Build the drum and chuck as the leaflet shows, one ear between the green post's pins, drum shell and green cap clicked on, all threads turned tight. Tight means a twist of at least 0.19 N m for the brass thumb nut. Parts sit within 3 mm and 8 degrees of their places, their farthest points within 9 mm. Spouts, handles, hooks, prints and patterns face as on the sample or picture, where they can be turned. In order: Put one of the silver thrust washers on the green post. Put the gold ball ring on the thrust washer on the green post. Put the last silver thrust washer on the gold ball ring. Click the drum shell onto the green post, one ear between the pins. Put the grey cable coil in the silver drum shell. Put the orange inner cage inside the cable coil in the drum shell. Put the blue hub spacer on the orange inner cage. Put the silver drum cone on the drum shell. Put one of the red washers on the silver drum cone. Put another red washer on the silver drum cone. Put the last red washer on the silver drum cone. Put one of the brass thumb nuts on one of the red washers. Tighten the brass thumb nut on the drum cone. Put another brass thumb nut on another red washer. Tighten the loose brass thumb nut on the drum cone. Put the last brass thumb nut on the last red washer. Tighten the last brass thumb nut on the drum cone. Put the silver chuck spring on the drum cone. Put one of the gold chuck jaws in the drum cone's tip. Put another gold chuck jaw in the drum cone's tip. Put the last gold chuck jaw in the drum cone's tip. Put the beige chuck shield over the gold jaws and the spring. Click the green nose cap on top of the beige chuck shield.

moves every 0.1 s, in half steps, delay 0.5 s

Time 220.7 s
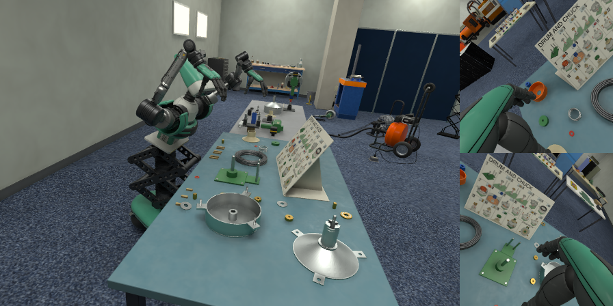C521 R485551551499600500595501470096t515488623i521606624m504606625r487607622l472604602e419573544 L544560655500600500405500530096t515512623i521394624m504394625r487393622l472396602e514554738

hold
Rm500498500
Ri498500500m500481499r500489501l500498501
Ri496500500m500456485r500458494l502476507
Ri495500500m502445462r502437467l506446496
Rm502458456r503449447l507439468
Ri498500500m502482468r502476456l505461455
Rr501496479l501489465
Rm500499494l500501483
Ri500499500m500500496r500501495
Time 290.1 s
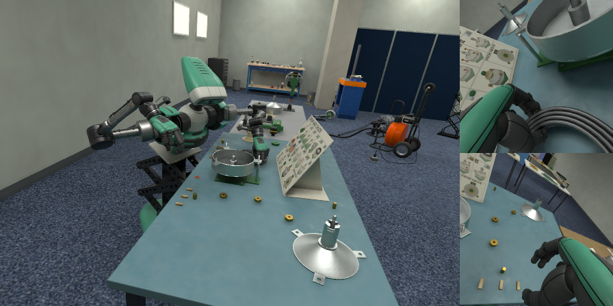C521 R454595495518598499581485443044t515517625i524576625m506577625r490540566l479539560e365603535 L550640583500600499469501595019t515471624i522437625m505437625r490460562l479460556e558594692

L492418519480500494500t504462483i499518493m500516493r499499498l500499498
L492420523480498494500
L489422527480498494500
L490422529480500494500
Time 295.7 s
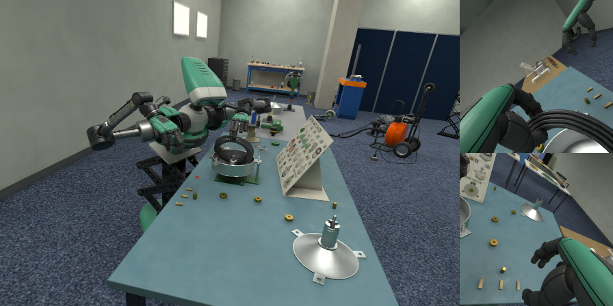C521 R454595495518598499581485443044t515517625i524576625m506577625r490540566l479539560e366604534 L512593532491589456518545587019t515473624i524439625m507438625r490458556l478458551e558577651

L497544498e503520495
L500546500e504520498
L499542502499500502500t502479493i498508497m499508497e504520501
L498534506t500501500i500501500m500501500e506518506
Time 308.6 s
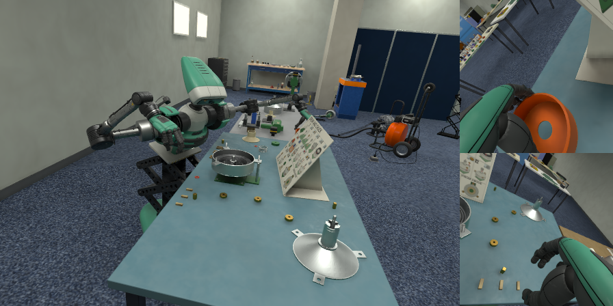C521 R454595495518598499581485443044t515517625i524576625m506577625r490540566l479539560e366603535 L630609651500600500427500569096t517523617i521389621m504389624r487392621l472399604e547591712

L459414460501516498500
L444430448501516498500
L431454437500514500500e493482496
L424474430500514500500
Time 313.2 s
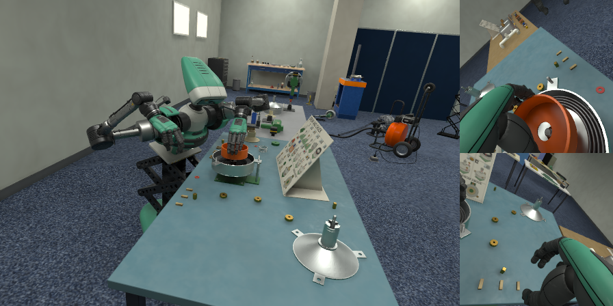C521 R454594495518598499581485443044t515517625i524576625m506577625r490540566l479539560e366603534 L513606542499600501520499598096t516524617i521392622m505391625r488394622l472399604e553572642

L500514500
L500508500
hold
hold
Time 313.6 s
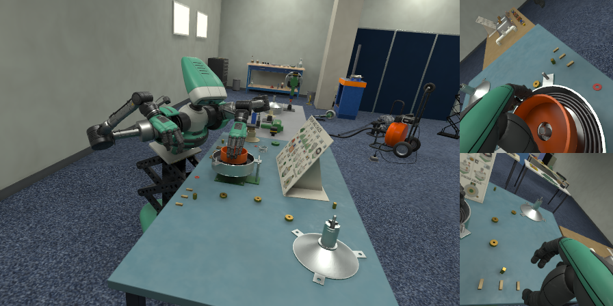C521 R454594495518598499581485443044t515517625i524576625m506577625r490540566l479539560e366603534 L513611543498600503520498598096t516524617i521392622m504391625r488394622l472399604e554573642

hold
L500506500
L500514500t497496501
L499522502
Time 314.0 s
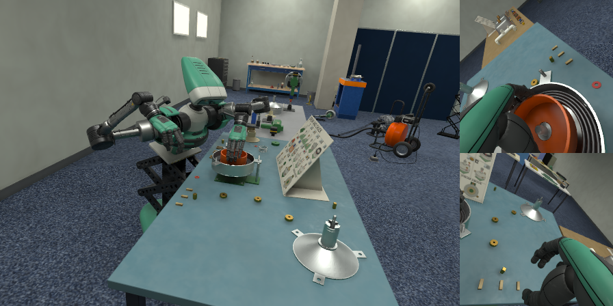C521 R454594495518598499581485443044t515517625i524576625m506577625r490540566l479539560e366603534 L512614543498600503520498598096t516524617i521392622m504391625r488394622l472399604e554574642

L499526502t497496502i500504502m500508502r501504501
L499522502t498499501i500501501m500503501r500501500l500499500
L500514500t500500499i500499500m500499500r500499500
Lt501500500i500498499m500498499r500498499
Lt500501499i500498498m500498498r500498499l500498499
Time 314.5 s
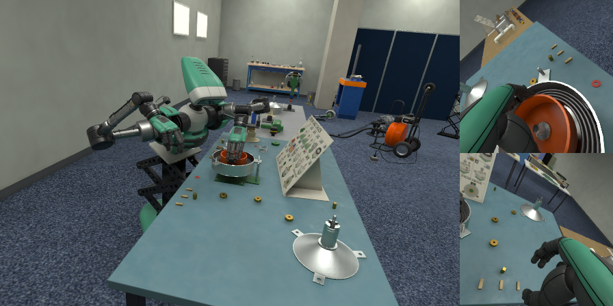C521 R454594495518598499581485443044t515517625i524576625m506577625r490540566l479539560e366603534 L513617543498600503520498598096t516524617i521392622m504391625r488394622l472399604e554575642

Lt500502498i500497498m500497498r500497499l500498499
Lt499504496i500493495m500493495r500493496l500494496
Lt498504497i500492495m500490493r500492495l500489492
Lt500500499i500493495r500492494
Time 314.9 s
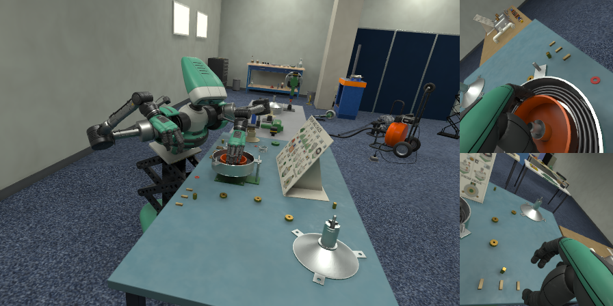C521 R454594495518598499581485443044t515517625i524576625m506577625r490540566l479539560e366603534 L513621543498600503520498598096t515526617i521391623m505391625r488393621l472398604e555577642

Lt500498501r500492495
Ll500495496
Ll500496496
Lt500499500m500501500
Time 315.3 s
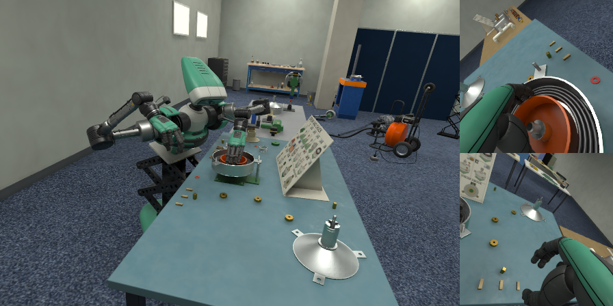C521 R454594495518598499581485443044t515517625i524576625m506577625r490540566l479539560e366603534 L513621543498600503520498598096t515529614i521386619m504385621r488388619l472395602e555577642

hold
Ll499498498
L500498500t500501500
L500484500
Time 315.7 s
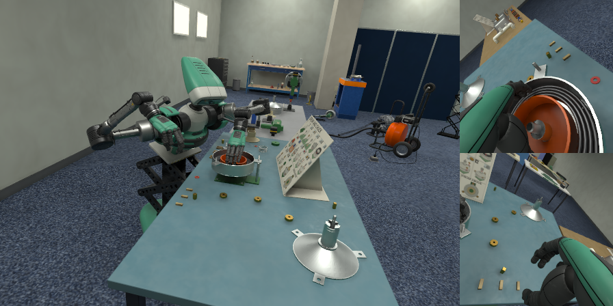C521 R454594495518598499581485443044t515517625i524576625m506577625r490540566l479539560e366603534 L512621543498600503520498598096t515527614i521380615m504379616r487379613l472385594e555577642

L500466500
L499452502e493478500
L499448502e490476501
L500466500
L500486500
hold
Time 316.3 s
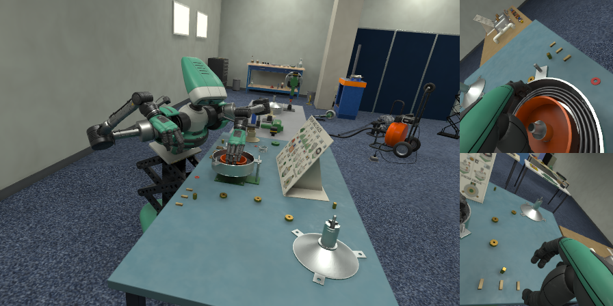C521 R454594495518598499581485443044t515517625i524576625m506577625r490540566l479539560e366603534 L513618543498600503520498598096t515527615i521380615m504380616r487379613l472385594e555577642

hold
hold
Lt500499501i500502502r500502501
Lt501495504i501506505m500504503r500524505l500503503
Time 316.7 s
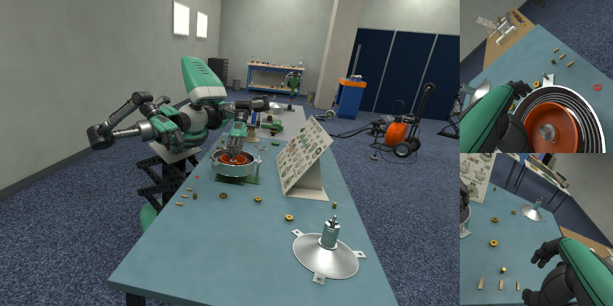C521 R454594495518598499581485443044t515517625i524576625m506577625r490540566l479539560e366603534 L512610543498600503520498598096t515527615i521380615m504380616r488379613l472385594e554573642

Lt503490506i502512508m501509506r500563494l503539512
Lt501488507i502513508m502512508r502574467l506569495
Lt501490505i501509505m502510506r503553450l506568465
Ll504537455
Lt499497501m500503501r501503482l501509472
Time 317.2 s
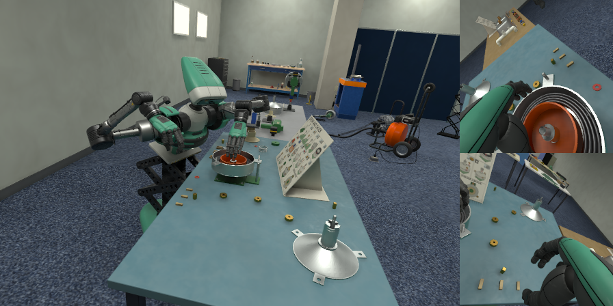C521 R454594495518598499581485443044t515517625i524576625m506577625r490540566l479539560e366603534 L512610543498600503520498598096t515526615i521381616m504380616r488380613l472385594e554573642

Ll500500489
L500496500t498493501i500503501m500503500r500500498l501499496
L502482501t499488501i500508501m500509500
L504466508500498500500t500485501i500512501m500513500
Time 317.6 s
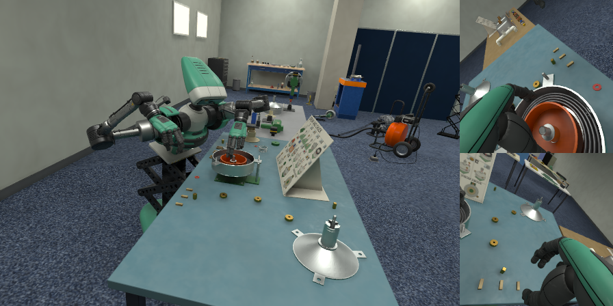C521 R454594495518598499581485443044t515517625i524576625m506577625r490540566l479539560e366603534 L512610543498600503520498598096t516515622i524393624m506391624r489457585l477453591e554573642

L519460532500494500500t500487500m500513500
L538462559500488500500t500488500m500512500
L552474581500482500500i500506499m500512500e516490583
L558488589503474499500t500492500i500509499m500512500e515494597
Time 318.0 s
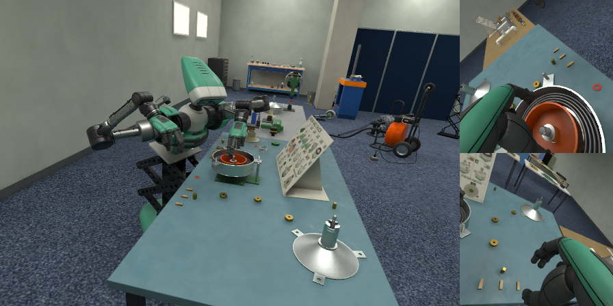C521 R454594495518598499581485443044t515517625i524576625m506577625r490540566l479539560e366603534 L513610543498600503520498598096t515510623i523395625m506394625r490460567l478462561e553573642

L559498592503468499500i500510499m500505500e510500600
L560500591503466499500t500501500i500504500e505508600
L561502592503466499500t500490499i500503500m500505499r500500499l500500499e500514601
L560504593503466499500t500499500i500502500m500502500l500500499e493518596
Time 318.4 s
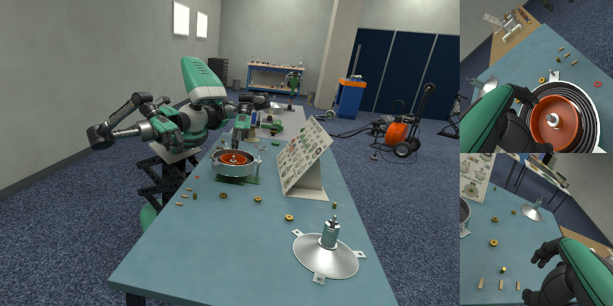C521 R454595495518598499581485443044t515517625i524576625m506577625r490540566l479539560e366603534 L518602551498600502514498599067t515492624i523408626m506411625r490460566l479461560e555571649

L559504592503464499500t500494500i500504500m500503500e487520595
L560504591501464498500t500503500m500499500l500500501e481524589
L560504591501464498500t500502500r500500501l500500501e476528585
L562502590503464499500e474530579
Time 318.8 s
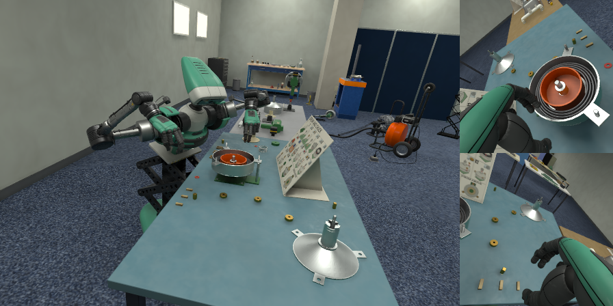C521 R454594495518598499581485443044t515517625i524576625m506577625r490540566l479539560e366603534 L531601571497600502490497599054t515487624i523417625m506419625r490460566l479461560e557571671

L566504588503464499500e471532572
L571502584503466499500
L577502578503466499500m500500501
L582504572501464498500
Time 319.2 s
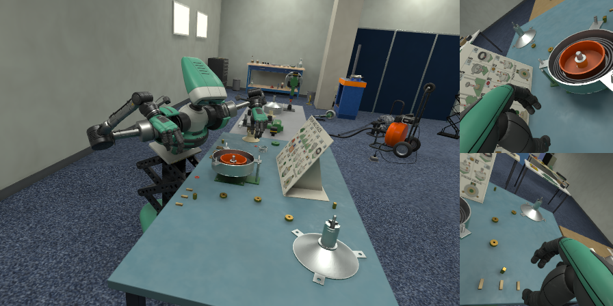C521 R454594495518598499581485443044t515517625i524576625m506577625r490540566l479539560e366603534 L544602591497600502464498593046t515483624i523421625m506422625r490460566l479461559e555576691

L587504563502464497500
L594502558502464497500
L598502551501464498500
L599502547501464498500
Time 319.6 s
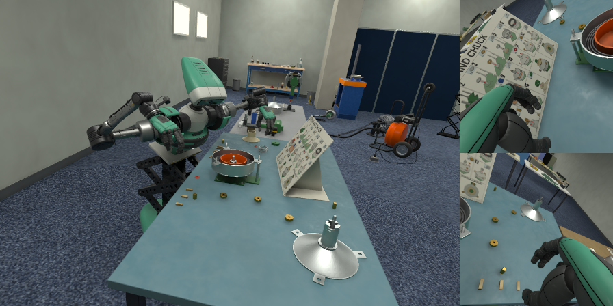C521 R454594495518598499581485443044t515517625i524576625m506577625r490540566l479539560e366604534 L557603607497600501444497583048t515484624i523422625m506421625r490460566l479461560e549583708

L601502544501466498500
L603502540501466498500e506490487
L604502539501464498500
L603502540502464497500
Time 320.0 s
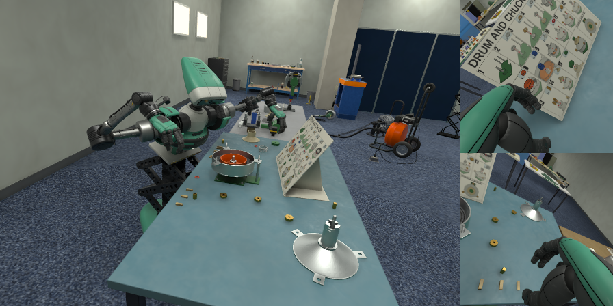C521 R454594495518598499581485443044t515517625i524576625m506577625r490540566l479539560e366604534 L578603623497600501422497563048t515484624i523422625m506421626r490460566l479461560e545589714

L601504539502464497500
L604502539501464496500
L604502539501464496500
L604502539502466497500
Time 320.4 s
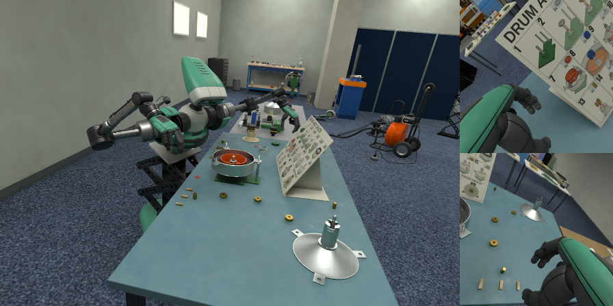C521 R454594495518598499581485443044t515517625i524576625m506577625r490540566l479539560e366603534 L600604632497600500409497540048t515484624i523422625m506421626r490460566l479461560e545589714

L604504539501466498500e525478449
L603508537501464496500
L600518538501464496500
L594536536501466496500
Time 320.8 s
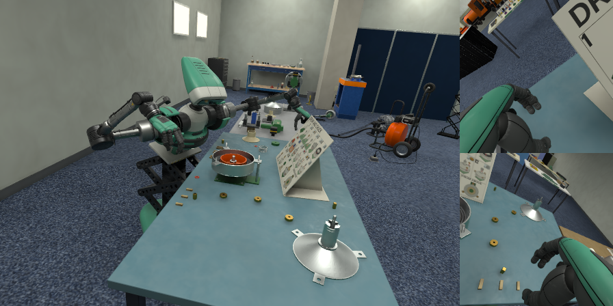C521 R454594495518598499581485443044t515517625i524576625m506577625r490540566l479539560e366603534 L622605641498600500401498515048t515484624i523422625m506421626r490460566l479461560e549587709

L579558529501472496500
L560576521502480497500
L534580511502488497500
L513574502501494498500
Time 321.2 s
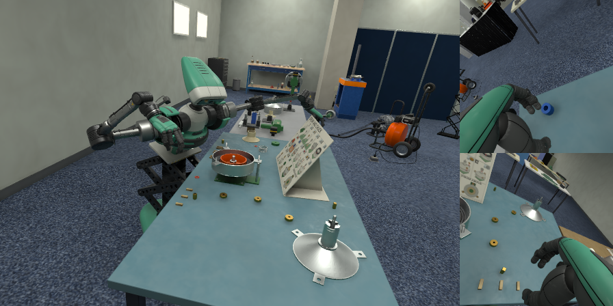C521 R454594495518598499581485443044t515517625i524576625m506577625r490540566l479539560e366603534 L644606649499600500401499489048t515484624i523422625m506421626r490460566l479461560e554583698

L503556499e501514506
L501536498
L499516497499500497500
hold
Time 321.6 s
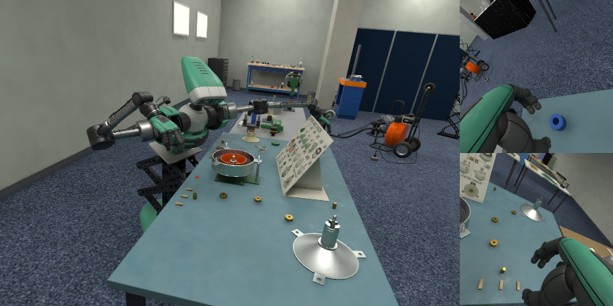C521 R454594495518598499581485443044t515517625i524576625m506577625r490540566l479539560e366603534 L659619656499600500404499470048t515484624i523422625m506421626r490460566l479461560e559585686

hold
L507506500
L514516500
L516528501
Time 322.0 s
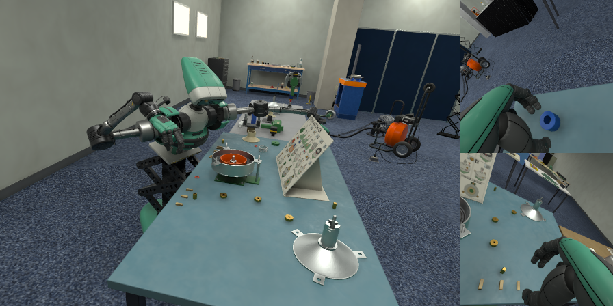C521 R454594495518598499581485443044t515517625i524576625m506577625r490540566l479539560e366603534 L660630656500600500405500469048t515485624i523422625m506421626r490460566l479461560e560589686

L513536502
L507530500499500502500
L503520499t500497500i500503500m500503500
L500510500t500495500i500505500m500506500
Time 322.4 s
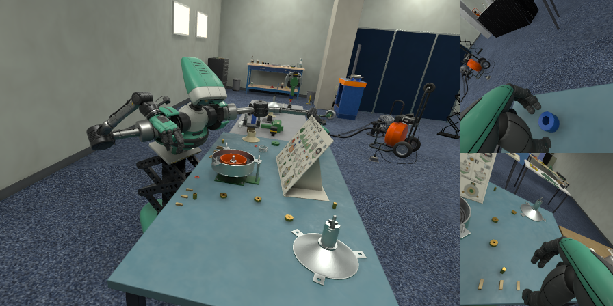C521 R454594495518598499581485443044t515517625i524576625m506577625r490540566l479539560e366603534 L661631656501600500405501469048t515484624i523422625m506421626r490460566l479461560e560589686

hold
L499500502t500496500i500505500m500506500
L499500502t500497500i500505500m500506500
Lt500497500i501505500m500506500
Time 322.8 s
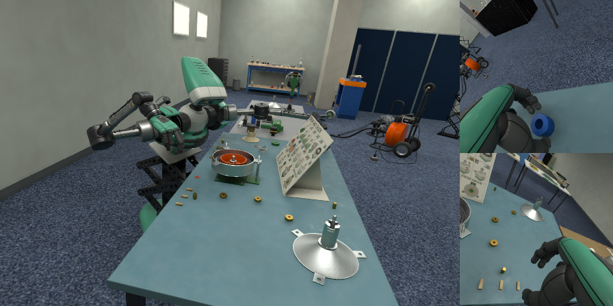C521 R454594495518598499581485443044t515517625i524576625m506577625r490540566l479539560e366603534 L663638655500600500405500469048t515484624i523422625m506421626r490460566l479461560e561592683

Lt500496500i500505500m500506500
Lt500496500i500505500m500506500
Lt500501500i500505500m500500499
Lt500497500i500501500m500503499
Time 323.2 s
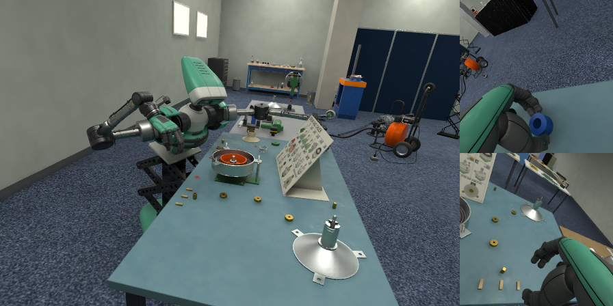C521 R454594495518598499581485443044t515517625i524576625m506577625r490540566l479539560e366603534 L663639655500600500405500469036t515479624i523428625m506428626r490460566l479461560e561593683

L500500500t500490498i500502499m500505498r500500498l500500498
Lt501484497i499504499m500507498r500500497l501500497
Lt501488498i499504499m500505498
L500500500t500488498i499505499m500507498r500500497l501499497
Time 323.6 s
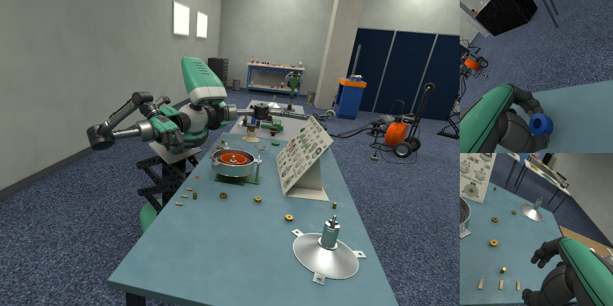C521 R454594495518598499581485443044t515517625i524576625m506577625r490540566l479539560e366603534 L663639656500600500405500469030t515478625i524433626m506434626r490460566l479461560e561593683

Lr500500497
Lr500500497l500500498
Lt500488497r500500497l500500498
Lt501487497l500500498
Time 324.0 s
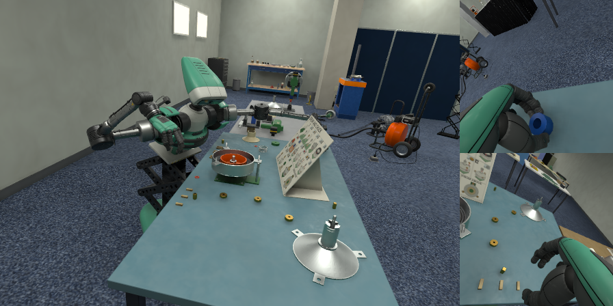C521 R454594495518598499581485443044t515517625i524576625m506577625r490540566l479539560e366603534 L663639656500600500405500469028t515477624i524433625m506434626r490460564l479461558e561593683

Lr500499497l500499498
L500492500i499506498m499508497l500499498
L500476500t500486497r500499498l500499498
L498448499r500499498
L495420497500504500500l500499499
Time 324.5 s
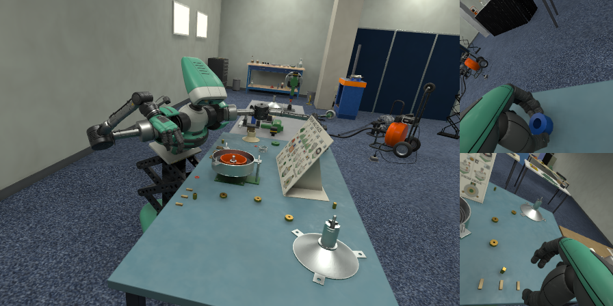C521 R454594495518598499581485443044t515517625i524576625m506577625r490540566l479539560e366603534 L663639655500600500405500469028t515477625i524434625m507434626r490460561l479460555e561593683

L483404493500508500500
L466402487500514500500t500485497r499498499e485462529
L444414479500522500500e478468555
L424436470500528500500t500484496
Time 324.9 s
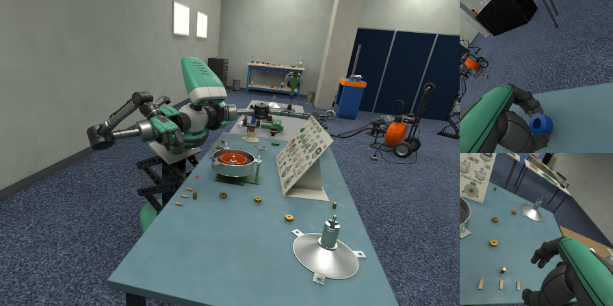C521 R454594495518598499581485443044t515517625i524576625m506577625r490540566l479539560e366603534 L663636655500600500405500469028t516477624i523434625m506434626r490459557l478459552e561592682

L408460465500530500500
L401476460500532500500
L397488460499532502500
L395494459499532502500
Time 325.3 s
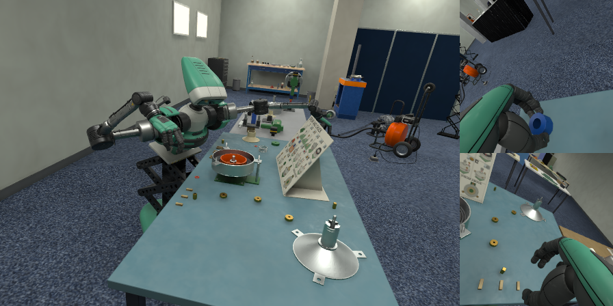C521 R454594495518598499581485443044t515517625i524576625m506577625r490540566l479539560e366603534 L658616653500600500403500477028t515477625i523434625m506434626r490458556l478458551e559586685

L395498459501532503500
L395498459501532503500
L396498457498534503500e477508530
L395498459498534503500e479506527
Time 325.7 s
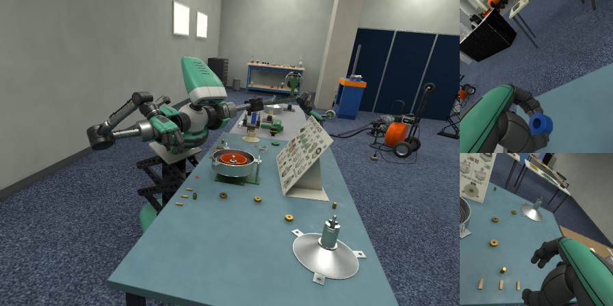C521 R454594495518598499581485443044t515517625i524576625m506577625r490540566l479539560e366603534 L641608647501600500400501496028t515476624i523434625m506434626r490457556l478458551e554585700

L395498459501532503500e484504520
L395498459501532503500
L398498455499532502500
L399498456499532502500
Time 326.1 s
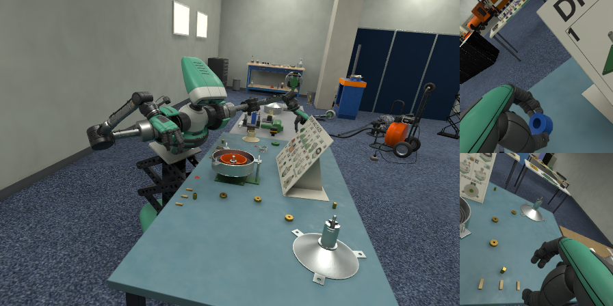C521 R454594495518598499581485443044t515517625i524576625m506577625r490540566l479539560e366603534 L619607638501600501402501519028t515476624i523434625m506434626r490457556l478458551e548588710

L400498452501532503500
L401498446501532503500
L406498439499532502500
L410496433499532502500e518472469
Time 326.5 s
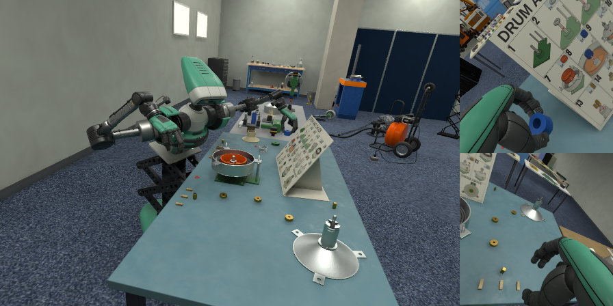C521 R454594495518598499581485443044t515517625i524576625m506577625r490540566l479539560e366603534 L594607628501600500411501545028t515476624i523434625m506434626r490457556l478458551e545589715

L416496427501532503500e525464456
L423496422499532502500e528466447
L430498414499532502500e531466436
L435496410499532502500e529462425
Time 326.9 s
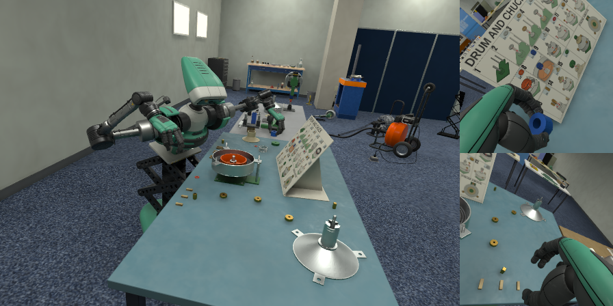C521 R454594495518598499581485443044t515517625i524576625m506577625r490540566l479539560e366603534 L573606618501600500424501565028t515476624i523434625m506434626r490457556l478458551e545589714

L436496409499532502500e527468420
L439496408499532502500e522470416
L440494407499532502500e519474411
L440494407499532502500e512476407
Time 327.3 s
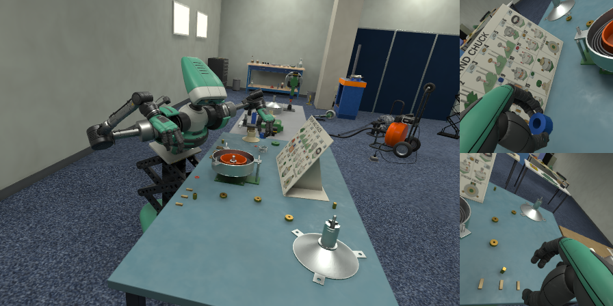C521 R454594495518598499581485443044t515517625i524576625m506577625r490540566l479539560e366603534 L555606602501600500441500581028t515476624i523434625m506434626r490457556l478458551e550582705

L440496407497532501500e506480405
L440496407497530501500e501486405
L439496408497528501500e494488402
L440500409497522501500e487490405
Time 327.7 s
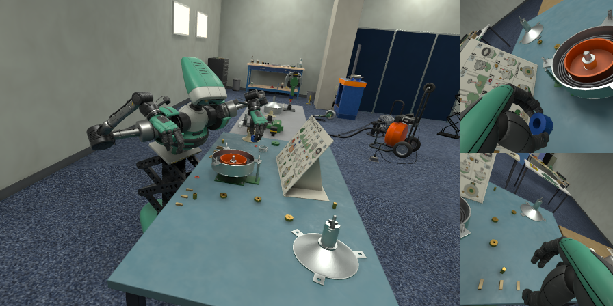C521 R454594495518598499581485443044t515517625i524576625m506577625r490540566l479539560e366603534 L543605584500600501459499591028t515476624i523434625m506434626r490457556l478458551e556575688

L446504416497514501500e481490413
L454506426497508501500
L466512446
L481520471
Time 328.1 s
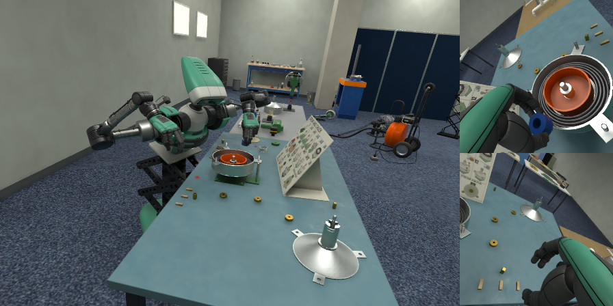C521 R454594495518598499581485443044t515517625i524576625m506577625r490540566l479539560e366603534 L528604562500600501484499599028t515476624i523434625m506434626r490457556l478458551e557570667

L495520489500500500500
hold
hold
hold
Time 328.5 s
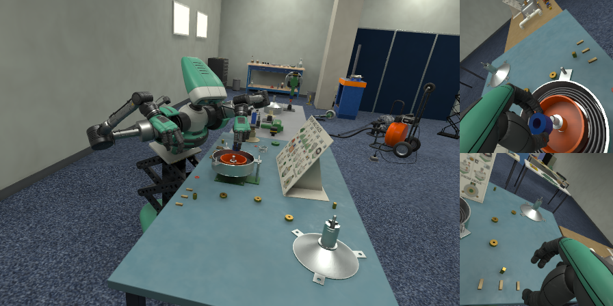C521 R454594495518598499581485443044t515517625i524576625m506577625r490540566l479539560e366603534 L516605545500600500494500600028t515476624i523434625m506434626r490457556l478458551e553568648

hold
L499508502499500497500t499485496
L499516502501500496500
L499520502
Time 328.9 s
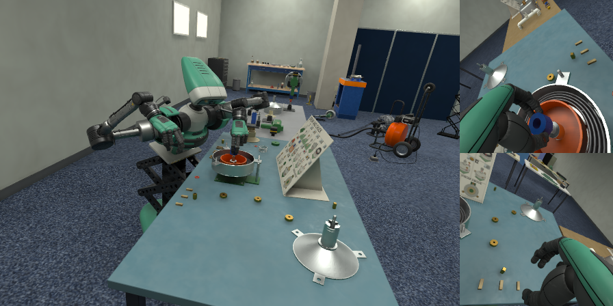C521 R454594495518598499581485443044t515517625i524576625m506577625r490540566l479539560e366603534 L515609543500600501494499600028t515476624i523434625m506434626r490457556l478458551e552569644

L500518500
hold
hold
L499500502
hold
